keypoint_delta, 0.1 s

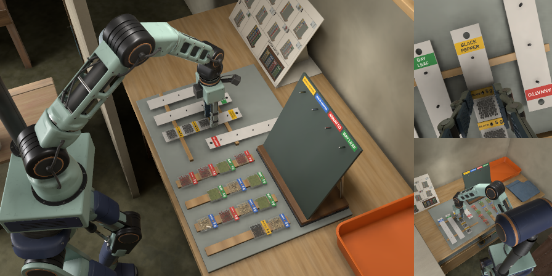R -24 1252 1019, 0 100 0, 38 0 -93, 36. Base. Camera 1303, -2 80 60, 100 3 0

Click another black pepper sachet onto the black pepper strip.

R500515499501500496497500505 B500500500
